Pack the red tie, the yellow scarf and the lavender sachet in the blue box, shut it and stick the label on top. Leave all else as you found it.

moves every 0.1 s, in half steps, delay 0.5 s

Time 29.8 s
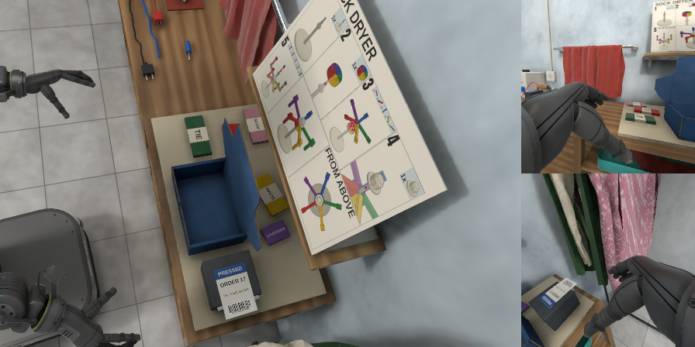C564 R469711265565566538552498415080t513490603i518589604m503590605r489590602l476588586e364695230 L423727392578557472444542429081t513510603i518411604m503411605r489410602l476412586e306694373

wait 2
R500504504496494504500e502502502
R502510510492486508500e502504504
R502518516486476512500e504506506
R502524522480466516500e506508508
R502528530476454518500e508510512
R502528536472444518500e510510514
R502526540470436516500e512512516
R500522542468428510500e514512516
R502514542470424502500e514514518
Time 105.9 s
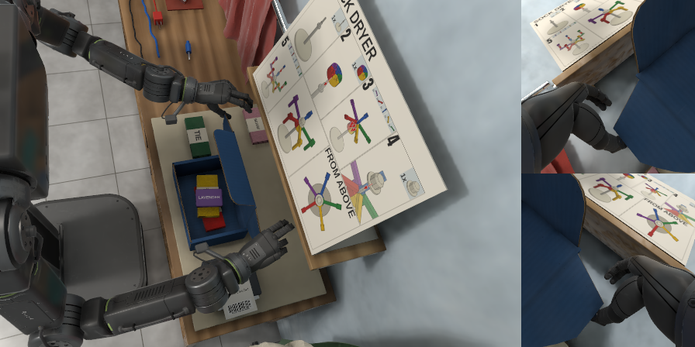C564 R543714309560567544554426540054t511506604i520573605m505573605r492533556l483533550e437722262 L521714386574567496433574504052t512493604i519430605m505428605r491466555l482467550e410713429

R466504513503496520500t509502501 L478504471490504516500t508499501
R468506519502494526500t510503501 L484506470485506520500t509498501
R475506522503492532500t510503501 L489508469479508525500t510498501
R479506525505490538500 L493506469476510528500
R483504525508490539500 L497502468472510530500
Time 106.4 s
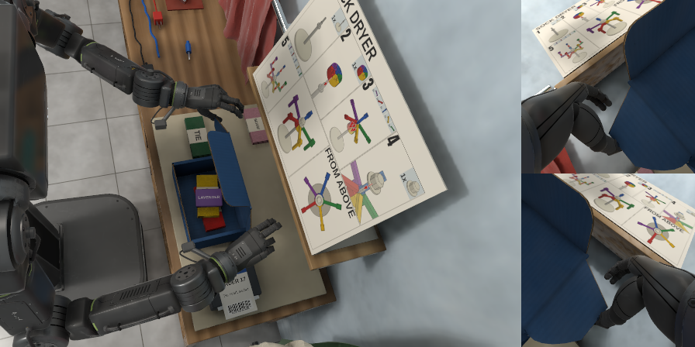C564 R535714310557569545556428541056t507505604i520573605m505573605r492533556l483533550e430723261 L514714381572569493431572504056t507496604i519428605m505427605r492466555l482467550e407713429

R485500524508492541500 L502498471472510530500
R489494524508494541500e541500516 L504494475472508528500t502498500
R491492523508496539500t502501500 L505492477474504528500
R492496525503504532500 L506496475479496525500
R488502526499508520500t501501500 L504502471489490520500t501498500
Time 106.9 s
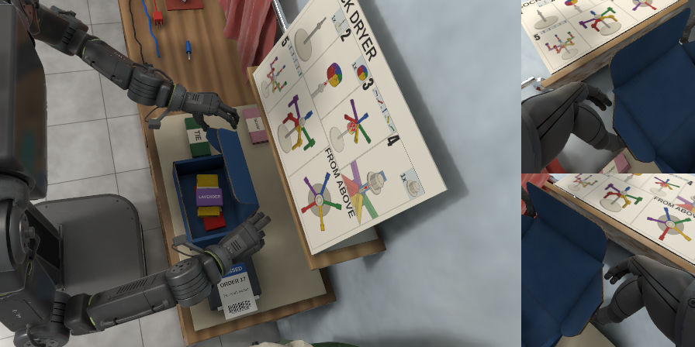C564 R529716315534579550570443543054t515506605i520573605m505573605r492533556l483533550e433723263 L512716373556580476418557498055t515495605i519428605m505427605r492466555l482467550e412712432

R478508515499508504500 L490510475497494507500
R468512503503502492500t501502500i500499500 L475518481499498492500
R461516494504500483500 L466524487500502484500t501498501i501500501
R460518492507498481500t501502500 L464526489501504480500
R464522491507498479500 L469530492501506480500e445508496
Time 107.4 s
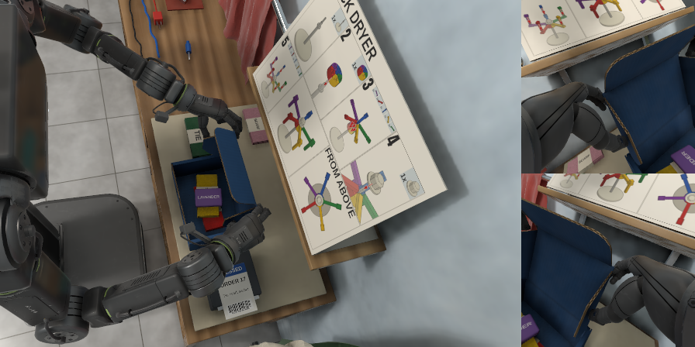C564 R527716320514584553582460541055t514506605i520573605m505573605r492533556l483533550e440723267 L513716368541584464409540490055t515495604i519428605m505427605r492466555l482467550e420711430

R468526490507496479500 L473534492501506478500t500499500i500501500m500501500e442508492
R468528490507496479500 L477536493501506478500t500494499i500503500m500504500r500500499l501500499
R468532490509498478500 L477536493501506478500t500488499i499506500m500506500r500500497l501500498
R472534490509498478500 L479538495501506478500t501486498i499507499m500507499
R476536489509498478500t502499500 L482540499499506476500t500506500i500498500m500497501r500500501l500500501
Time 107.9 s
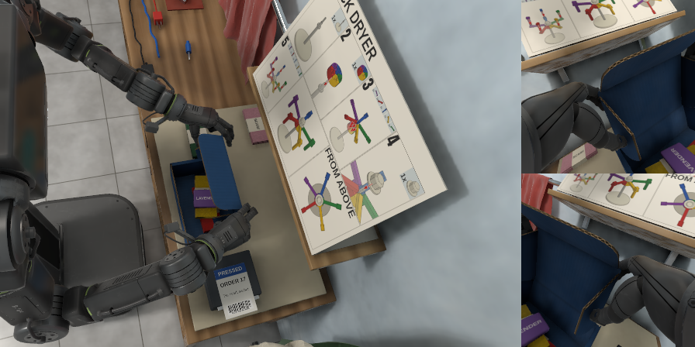C564 R520720319525579556576448539053t513507604i520573605m505573605r492533556l483533550e427724265 L507721365550578463414550492054t514493605i520427606m505427605r492466555l482467550e410714428

R480534489509498480500 L484538502499504478500t501511500
R489524492506500487500t502498500 L490526503500502486500t501514500i501495500m500495501
Lt502509500i500498500
R498504500t501498501i501499501 Lt502506500
Lt502503500
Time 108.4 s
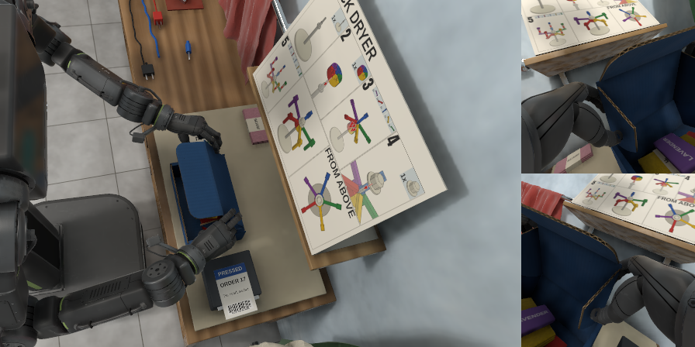C564 R514725317535571561566435538053t513508604i520573605m505573605r492533556l483533550e415721259 L503728364560570460423563495040t512484604i520431605m505433605r492466553l482467549e397717423

Lt502501500
R498498500i499500500 Lt501499500
R495486493503498510500t500506500i499498500m500496500r500501499l500500499 L498504500t501498500
R490468483505496523500t500513499i499495500m500494500r500500497l500500498 L498512502t502497500
R484452474509494535500t500515498i500493499m500493499 L499518504t502497500i500501500
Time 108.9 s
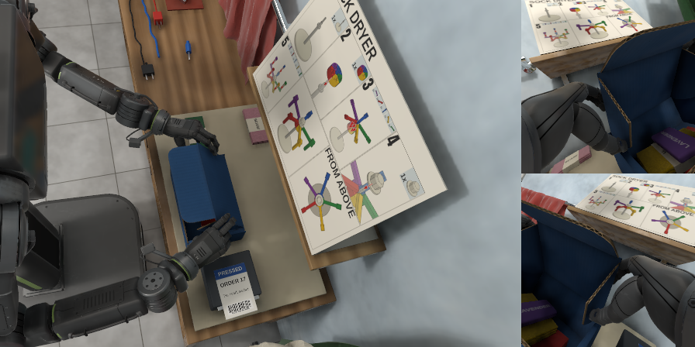C564 R513728316539567563563431536055t513505605i520573606m505573605r492533556l483533550e413720257 L502731364563566460427568496059t512499604i520427606m505428606r492466555l482467550e393718418

R482448470510496541500t501510499i500495500m500496499l501500498 L499520506t501497500
R478446471510496541500t501507499i500493499m500493499r500500498l501500498 L499516504i500505500
R478446475508496541500t500494501i500498500m500500501r500500499l500500499
R474442488503496536500t500487501i501505500m500507501r500500502l500500502 Li499508500
R468440503497498533500t500487500i501508500m500510501r500500502l500500502 Lt497503500i499509500
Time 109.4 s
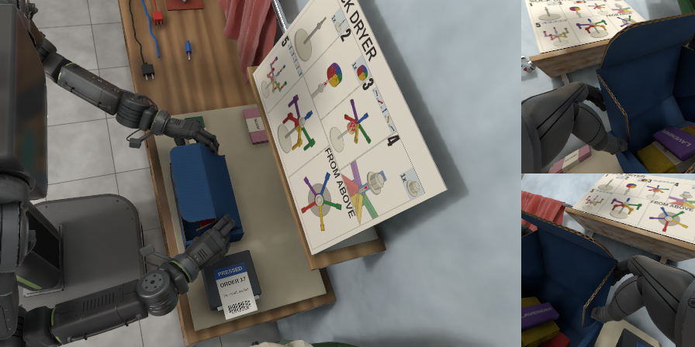C564 R511723313526570566572440535038t512517604i519568605m505566605r492533553l482533548e414719254 L502733365564566460427568496057t514495604i520424605m505428606r492466555l482467550e392718417

R468452527493498523500t500492500 Lt497504500i499510500
R473476550494500517500r500500501l500500501 Lt496505500i499511500
R481502553r500500501l500500501e510518529 Li498512500
R490520540499500504500l500500501e498516529 Lt495506500
R497532525t503502500r500501501l500500501e491510522 L502508500t496507500i499512500
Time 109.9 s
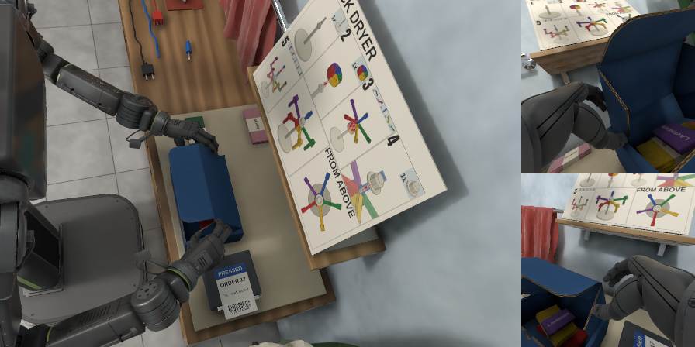C564 R505712310506572569584459535048t513509605i520570605m505570605r492533554l482533548e419715246 L502734365563566460427568496054t515491604i521422605m505428606r492466555l482467550e391719417

R504538514t505504500
R511540508t506505500 Lt497508500i501511500m500500499
R515542508t507507501 Lt498509500
R518542512500500502500t508507501m500497500
R520540511 Lt497510500i501511500
